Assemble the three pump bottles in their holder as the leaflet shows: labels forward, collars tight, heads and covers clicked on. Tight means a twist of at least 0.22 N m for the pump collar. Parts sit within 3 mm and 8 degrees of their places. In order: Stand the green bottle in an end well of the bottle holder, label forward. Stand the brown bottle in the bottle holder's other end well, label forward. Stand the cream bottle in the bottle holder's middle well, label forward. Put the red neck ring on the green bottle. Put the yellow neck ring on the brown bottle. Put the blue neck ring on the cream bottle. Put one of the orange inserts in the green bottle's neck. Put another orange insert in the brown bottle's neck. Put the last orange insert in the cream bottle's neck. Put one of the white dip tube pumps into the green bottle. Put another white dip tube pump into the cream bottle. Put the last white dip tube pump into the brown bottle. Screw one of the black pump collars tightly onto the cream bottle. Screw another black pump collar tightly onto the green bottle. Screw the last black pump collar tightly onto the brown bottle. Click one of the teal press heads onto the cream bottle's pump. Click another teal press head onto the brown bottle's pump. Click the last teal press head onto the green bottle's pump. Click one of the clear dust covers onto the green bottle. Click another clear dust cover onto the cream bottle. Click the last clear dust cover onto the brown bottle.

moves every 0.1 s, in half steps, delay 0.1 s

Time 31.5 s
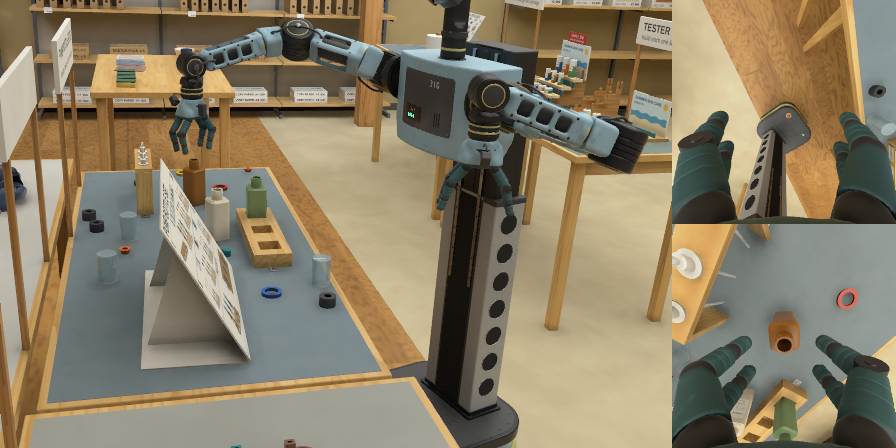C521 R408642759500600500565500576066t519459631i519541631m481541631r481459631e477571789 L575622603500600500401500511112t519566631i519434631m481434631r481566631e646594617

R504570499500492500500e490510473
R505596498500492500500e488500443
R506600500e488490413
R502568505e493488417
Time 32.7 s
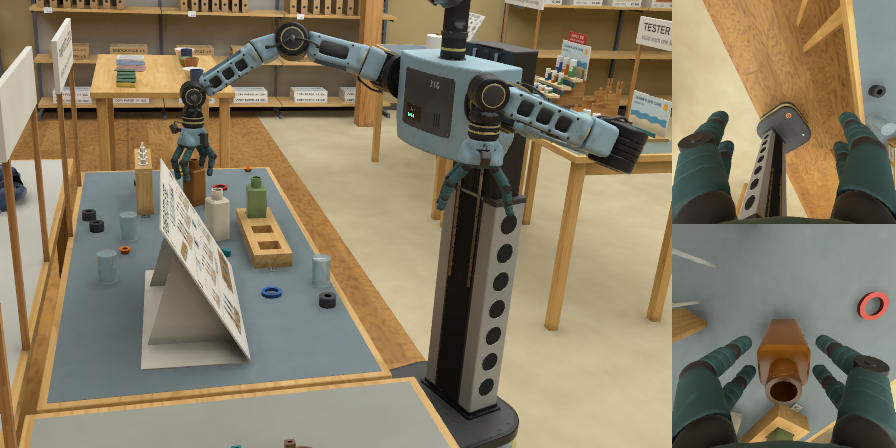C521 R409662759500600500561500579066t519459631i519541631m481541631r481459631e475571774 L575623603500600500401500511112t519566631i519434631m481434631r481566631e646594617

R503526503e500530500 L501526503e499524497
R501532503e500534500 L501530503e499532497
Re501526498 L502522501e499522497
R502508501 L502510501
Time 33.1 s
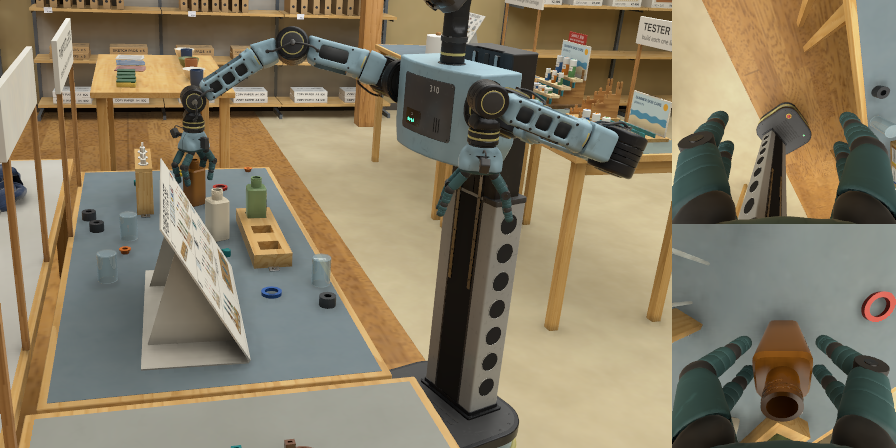C521 R409666759500600500561500579066t519459631i519541631m481541631r481459631e475575774 L575627603500600500401500511112t519566631i519434631m481434631r481566631e646598617

hold
hold
hold
hold
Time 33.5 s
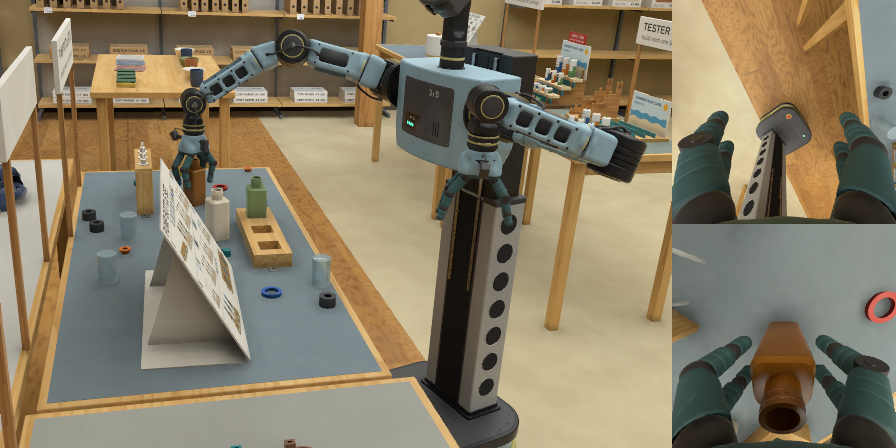C521 R409667759500600500561500579066t519459631i519541631m481541631r481459631e475576774 L575628603500600500401500511112t519566631i519434631m481434631r481566631e646598617

Rt500506500i500495500m500495500r500505500
R502496501500502500500
Rr500505500
Rt500505500i500495500m500495500r500505500
Rt500505500i500495500m500495500r500505500
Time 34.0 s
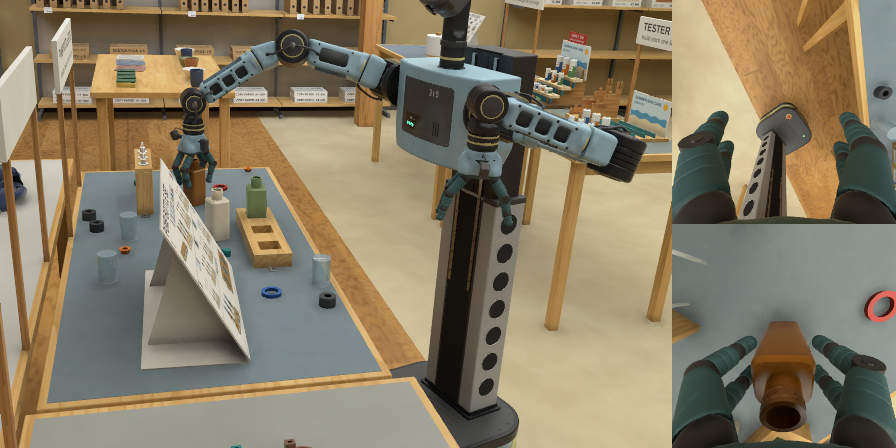C521 R409667759500600500562500579055t519465631i519536631m481536631r481464631e475575774 L575628603500600500401500511112t519566631i519434631m481434631r481566631e646598617

Rt500505500i500495500m500495500r500505500
Rt500505500i500495500m500495500r500505500
Rt500505500i500495500m500495500r500505500
Rt500501500i500499500m500499500r500501500
Rt500507499i500487498m500488498r500512498
Rt500515496i500476493m500476493r500523493
Rt500520494i500468489m500469489r500531489
Rr500530490
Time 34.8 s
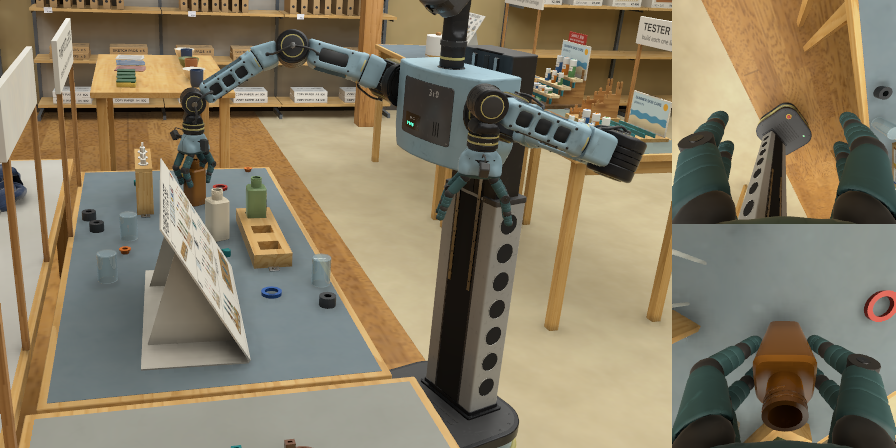C521 R409667759500600500562500579044t519471630i519531631m481530631r481470631e475576774 L575628603500600500401500511112t519566631i519434631m481434631r481566631e646598617

Ri500470490r500529490
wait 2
R501488503e500500511
R501476503e503494516
R503454503e504484525
R507436505500502500500e513472534
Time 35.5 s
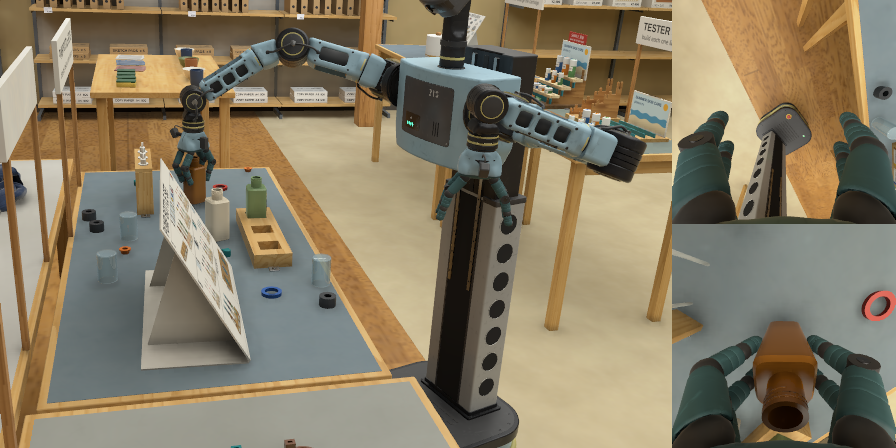C521 R409663759500600500562500579044t519471630i519531631m481530631r481470631e476574777 L575628603500600500401500511112t519566631i519434631m481434631r481566631e646598617

R528428512500504500500e519458553
R552430520500508500500e534444571
R587442535500512500500e553438597
R616454545500516500500e570438609
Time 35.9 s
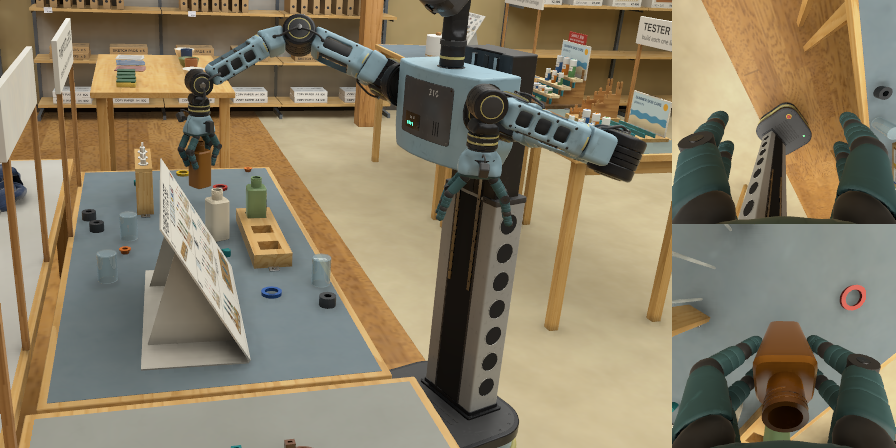C521 R416651762499600500565501576044t519471630i519531631m481530631r481470631e482564789 L575628603500600500401500511112t519566631i519434631m481434631r481566631e646598617

R637468552499520497500e583442607
R647478551499522497500e590446595
R651490553499522496500e596448578
R645496551499522496500
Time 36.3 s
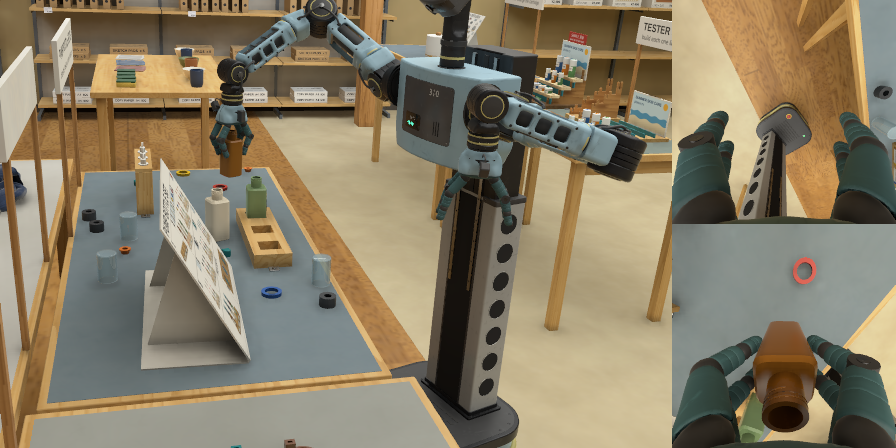C521 R440647771498600499574502567044t519471630i519531631m481530631r481470631e497554807 L575628603500600500401500511112t519566631i519434631m481434631r481566631e646598617

R630498547501518496500
R608500542501514496500e575470533
R580500532501510496500e556486528
R554500521e536498523
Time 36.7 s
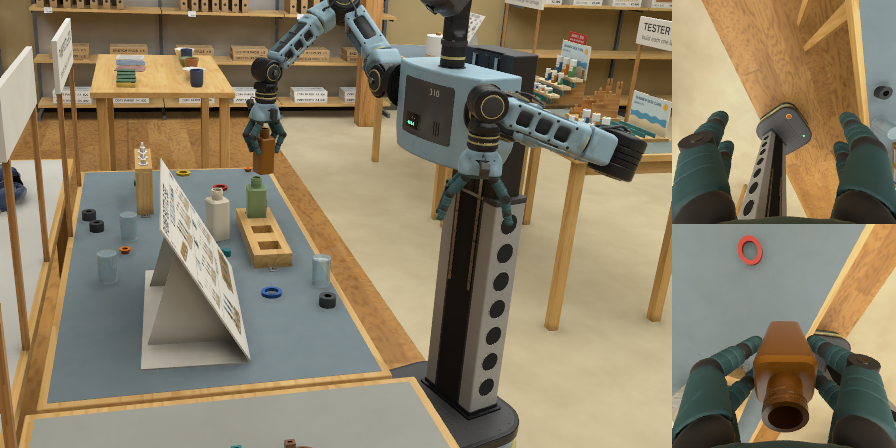C521 R459647778498600499580502560044t519471630i519531631m481530631r481470631e512548814 L575628603500600500401500511112t519566631i519434631m481434631r481566631e646598617

R530500512
hold
hold
hold
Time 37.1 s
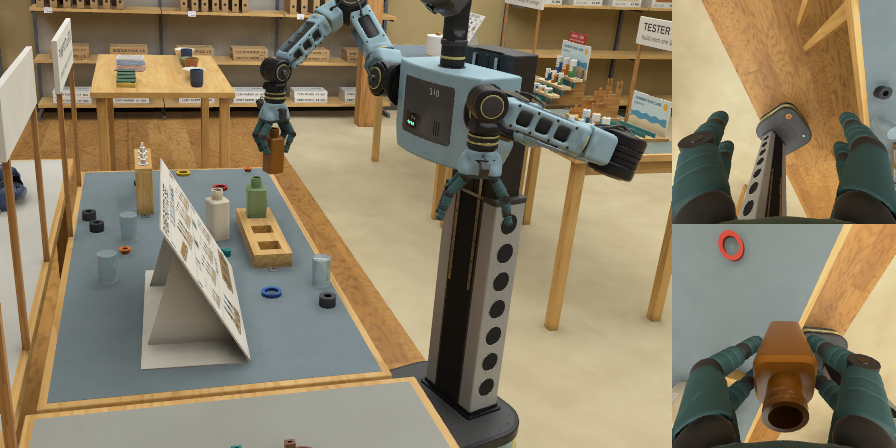C521 R463647779499600500580501559044t519471630i519531631m481530631r481470631e514548816 L575628603500600500401500511112t519566631i519434631m481434631r481566631e646598617

R502500501501500498500
hold
hold
hold
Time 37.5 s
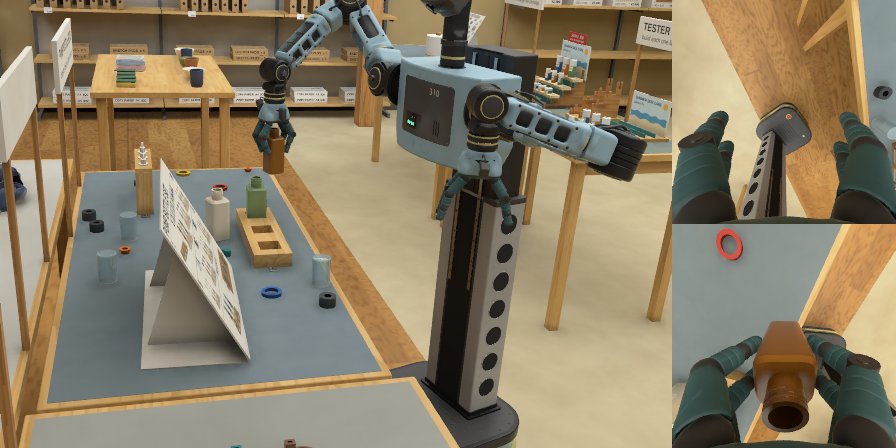C521 R463647779500600500580500559044t519471630i519531631m481530631r481470631e514548816 L575628603500600500401500511112t519566631i519434631m481434631r481566631e646598617

Re503516516
R501498503e506544542
Re508572562
Re507588566 L501498503
Re505594559
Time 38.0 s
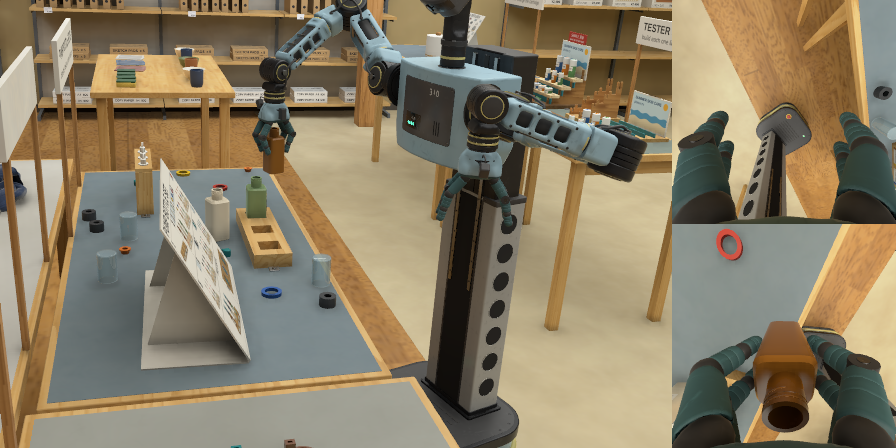C521 R463647779500600500580500559044t519471630i519531631m481530631r481470631e515558824 L575628603500600500401500511112t519566631i519434631m481434631r481566631e646598617

Re504596550
Re503588539
Re499580527
Re501568522
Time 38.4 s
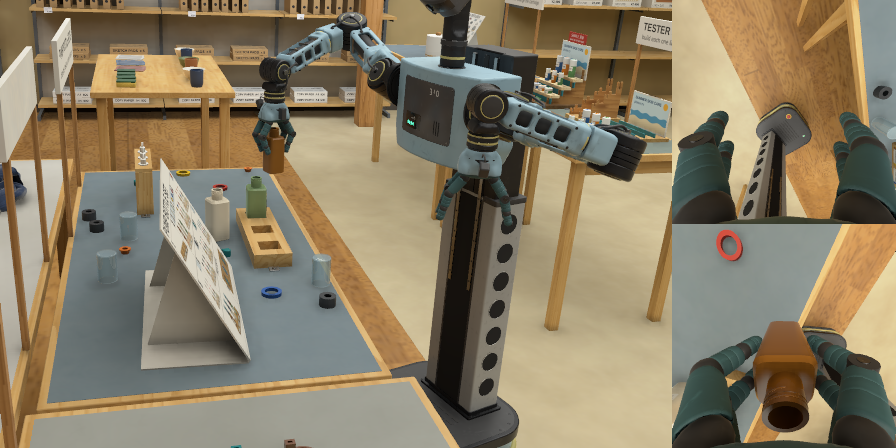C521 R463647780500600499581500559044t519471630i519531631m481530631r481470631e516573832 L575628603500600500401500511112t519566631i519434631m481434631r481566631e646598617

Re497564514
Re500560513
Re499550508
Re498548506
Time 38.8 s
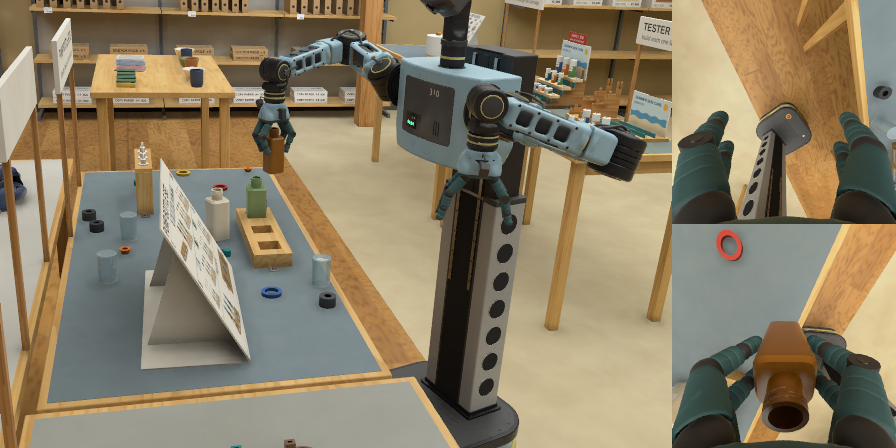C521 R463647780500600500581500559044t519471630i519531631m481530631r481470631e516584834 L575628603500600500401500511112t519566631i519434631m481434631r481566631e646598617

Re497544503
Re499542504
Re499542502 Le498506499
Re500538500 Le498506499
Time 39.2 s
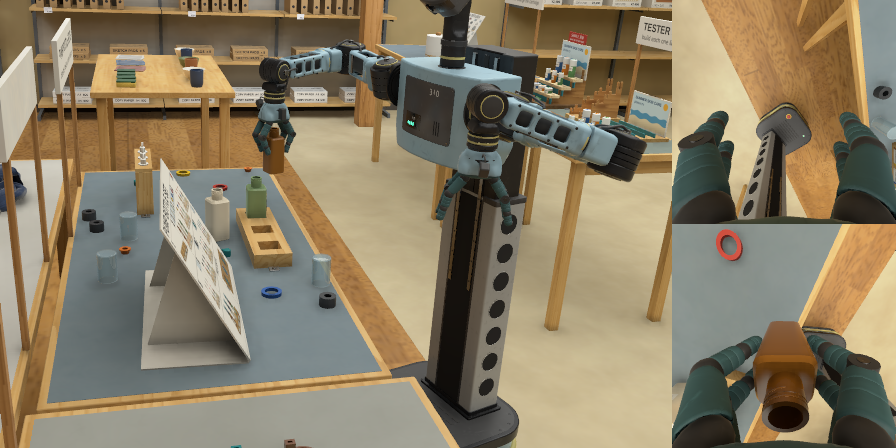C521 R463647780500600500581500559044t519471630i519531631m481530631r481470631e516591834 L575628603500600500401500511112t519566631i519434631m481434631r481566631e646598617

hold
hold
hold
hold
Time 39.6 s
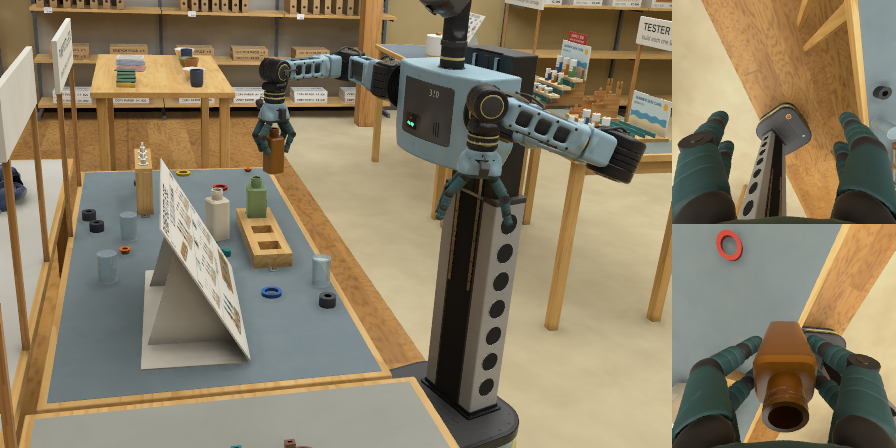C521 R463647779500600500580500559044t519471630i519531631m481530631r481470631e516594834 L575628603500600500401500511112t519566631i519434631m481434631r481566631e646599617

hold
R505494491
R510490478500502500500
R517488451500504500500
R523488423502506501500
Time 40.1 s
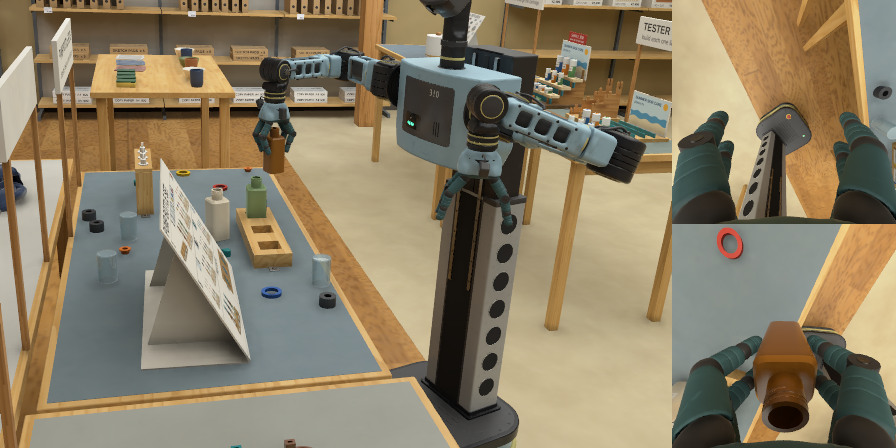C521 R463646777500600500581500559044t519471630i519531631m481530631r481470631e514594833 L575628603500600500401500511112t519566631i519434631m481434631r481566631e646599617

R532490390503508499500
R536492366503510497500
R538496348503514497500e386484409
R537498339505516498500e380478388
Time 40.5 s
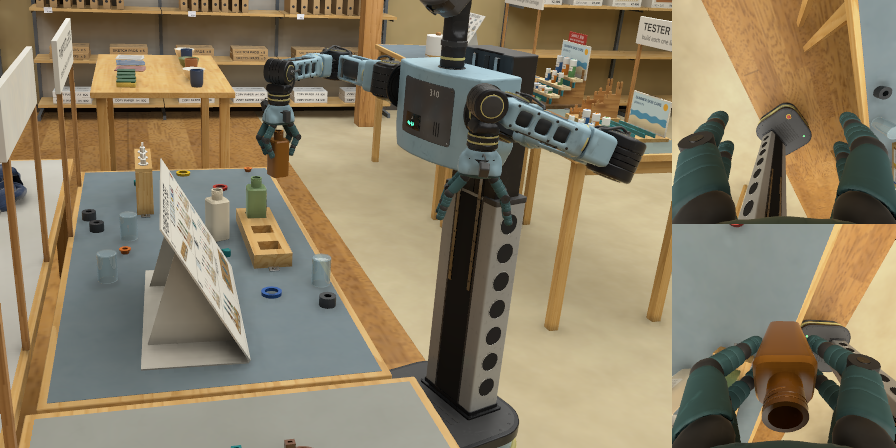C521 R468644758501600502584498555044t519471630i519531631m481530631r481470631e498592824 L575628603500600500401500511112t519566631i519434631m481434631r481566631e646598617

R534498336505518498500e384472364
R526498333505518498500e397480347
R519498331505518498500e414482332
R513502329503518497500
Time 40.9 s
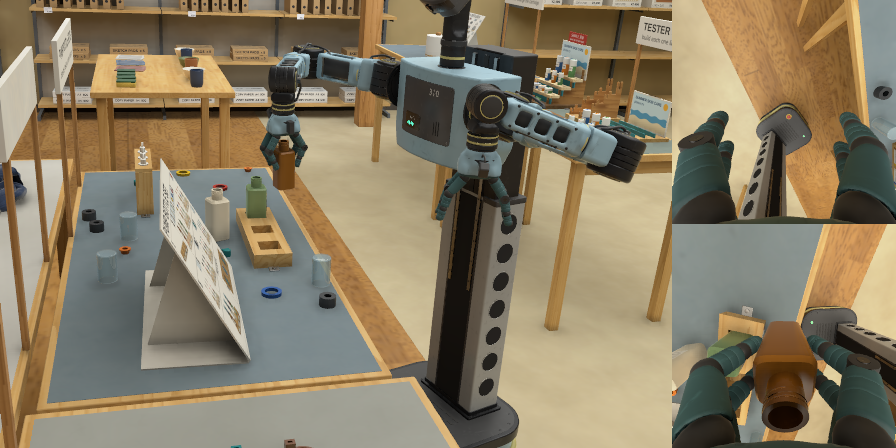C521 R473644729503600507589494545044t519471630i519531631m481530631r481470631e479588798 L575628603500600500401500511112t519566631i519434631m481434631r481566631e646598617

R504502330503518499500
R495502331503518499500
R489504337503516499500
R485506344502514501500
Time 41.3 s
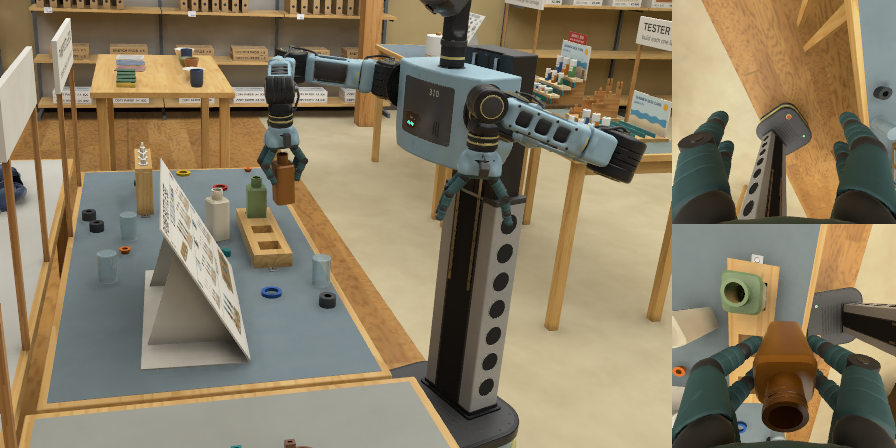C521 R473645700506599510593491535044t519471630i519531631m481530631r481470631e473588767 L575628603500600500401500511112t519566631i519434631m481434631r481566631e646598617

R482508358502512501500
R482510375501510503500
R483512397499508502500
R486518419499506504500
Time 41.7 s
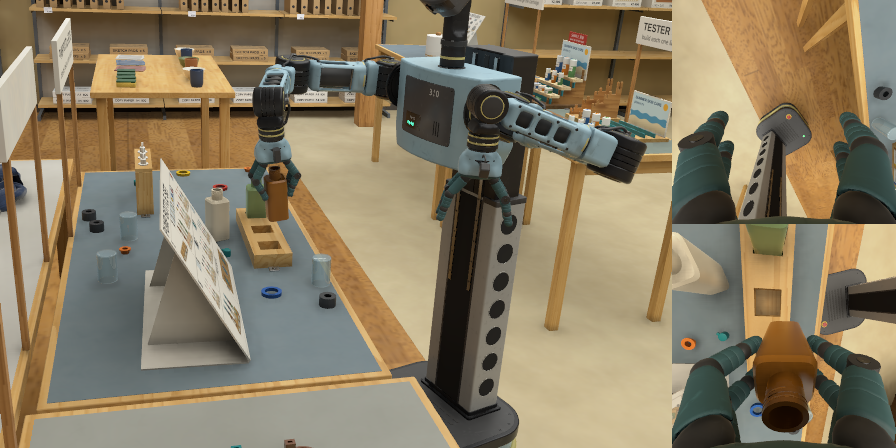C521 R471647675508599513595489528044t519471630i519531631m481530631r481470631e479589742 L575628603500600500401500511112t519566631i519434631m481434631r481566631e646598617

R488528449
R492538474497504503500
R494536492497502501500
R496528501
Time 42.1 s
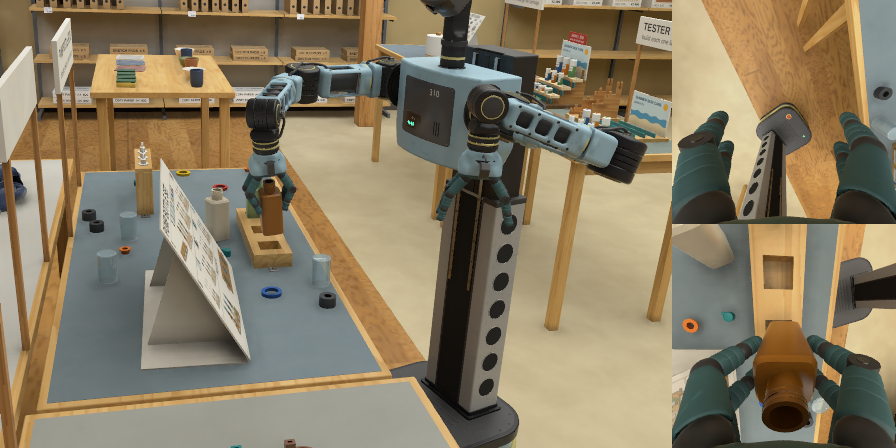C521 R469652666507599512596490526044t519471630i519531631m481530631r481470631e484592734 L575628603500600500401500511112t519566631i519434631m481434631r481566631e646598617

R499516504
hold
hold
hold
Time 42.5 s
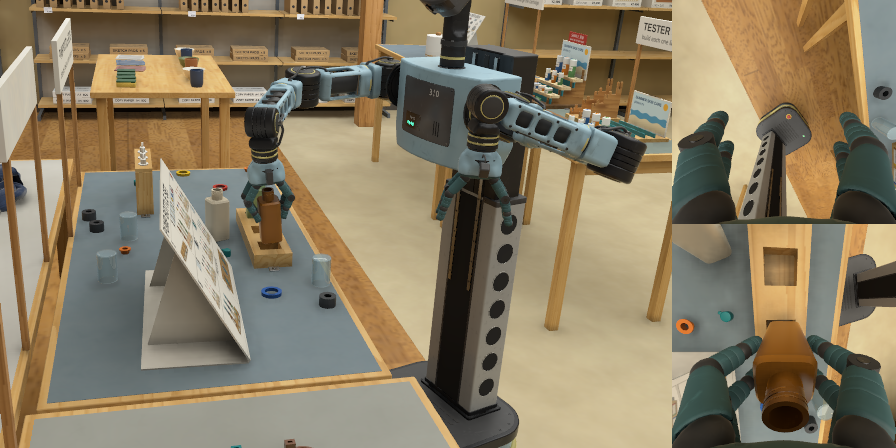C521 R469655666507599512596490526044t519471630i519531631m481530631r481470631e484593734 L575628603500600500401500511112t519566631i519434631m481434631r481566631e646598617

hold
hold
hold
R499498504
hold
hold
R501498504
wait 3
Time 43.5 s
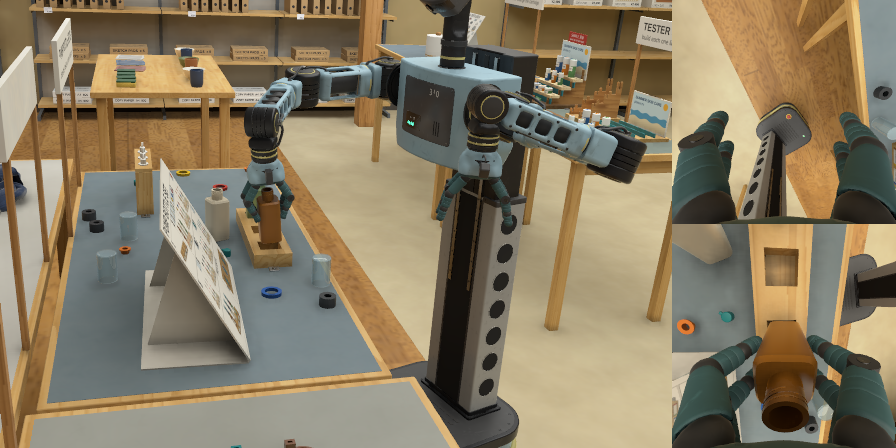C521 R468655666507599512596490526044t519471630i519531631m481530631r481470631e483593734 L575628603500600500401500511112t519566631i519434631m481434631r481566631e646598617

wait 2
R501502503
R501506503
R501510503
R501512503
R501512503
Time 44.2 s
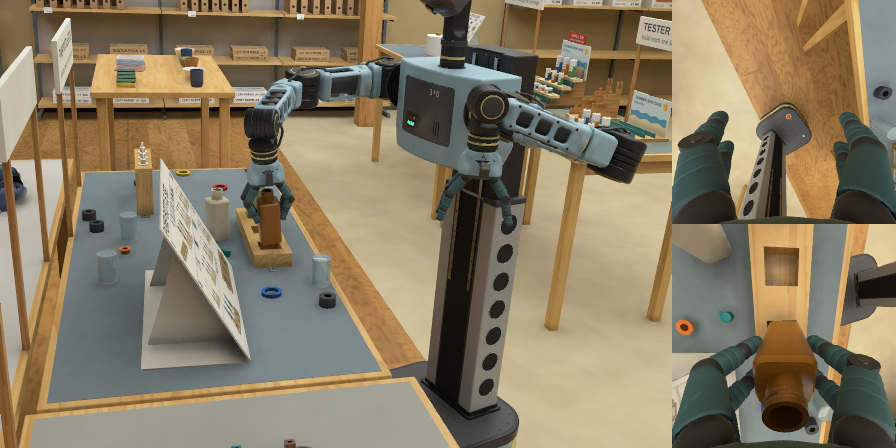C521 R468656666507599512596490526044t519471630i519531631m481530631r481470631e484594734 L575628603500600500401500511112t519566631i519434631m481434631r481566631e646598617

R501512503
R501508498
R499504496
R498500493500500500500
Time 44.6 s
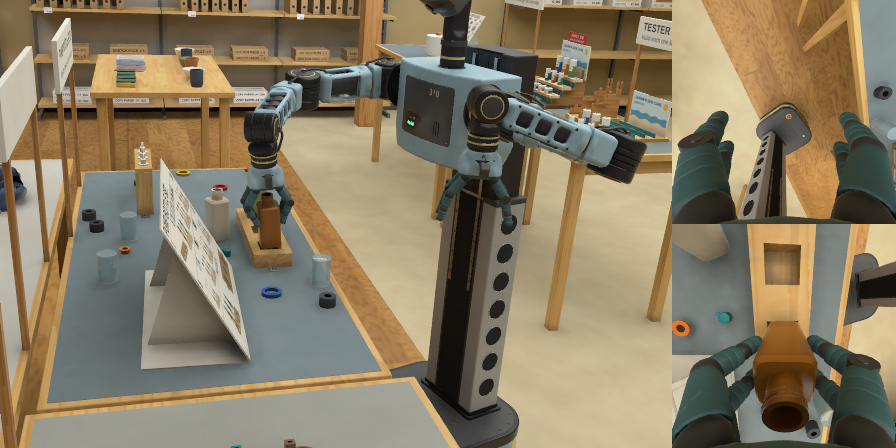C521 R468658666507599512596490526044t519471630i519531631m481530631r481470631e484595733 L575628603500600500401500511112t519566631i519434631m481434631r481566631e646598617

R497500497
R497502501495500502500
R502506507492500506500
R503508510487500508500
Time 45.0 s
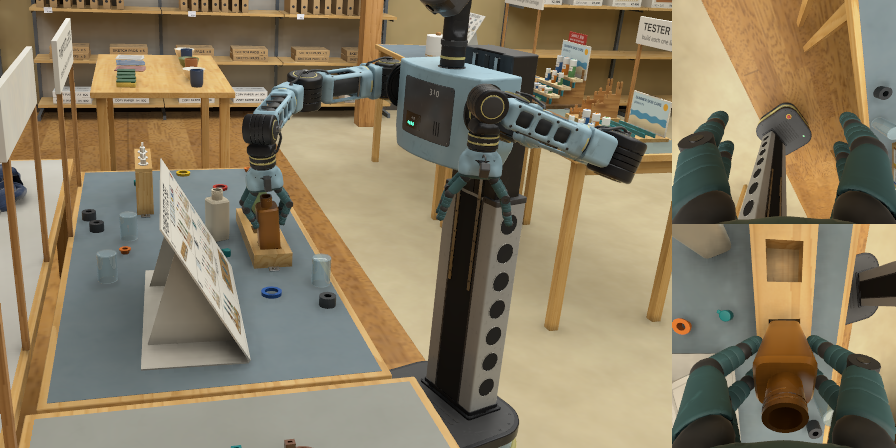C521 R468658665507599511596491526044t519471630i519531631m481530631r481470631e484595733 L575628603500600500401500511112t519566631i519434631m481434631r481566631e646598617

R504510512487500508500
R504512512487500506500
R503512510
R502506505495500502500
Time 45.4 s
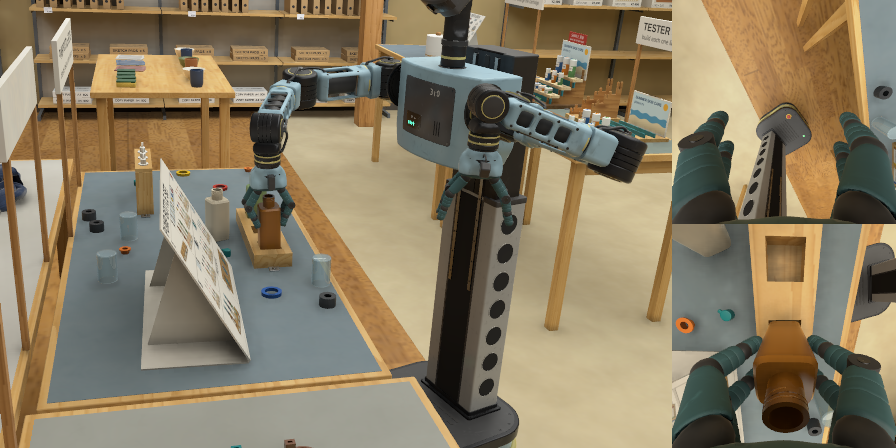C521 R469660667502600504596497526044t519471630i519531631m481530631r481471631e480595740 L575628603500600500401500511112t519566631i519434631m481434631r481566631e646598617

hold
hold
hold
hold
